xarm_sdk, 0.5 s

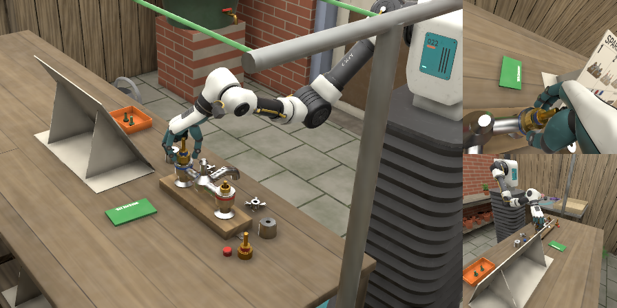R 569 -419 121, -1 0 -100, 78 -63 -1, 40, tips 15 19 124, 24 74 125, 6 74 125, -10 41 61, -22 40 55. Base. Camera 1464 645 949, -61 -60 -51, -71 70 2
arm.set_servo_cartesian([569.3, -419.4, 121.4, -179.6, 0.3, 50.9])
arm.set_gripper_position(351)
arm.move_thumb(15.2, 19.4, 124.5)
arm.move_index(24.1, 74.0, 125.1)
arm.move_middle(6.2, 74.2, 125.3)
arm.move_ring(-10.4, 41.1, 60.6)
arm.move_little(-22.0, 39.7, 54.9)
base.move(0.0, 0.0, 0.0)

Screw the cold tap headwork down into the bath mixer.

arm.set_servo_cartesian([568.9, -420.0, 121.5, -179.6, -0.2, 112.5])
arm.set_gripper_position(352)
arm.move_thumb(15.0, 19.2, 124.5)
arm.move_ring(-9.5, 39.4, 65.4)
arm.move_little(-21.3, 39.1, 59.4)
base.move(0.1, 0.2, 0.0)
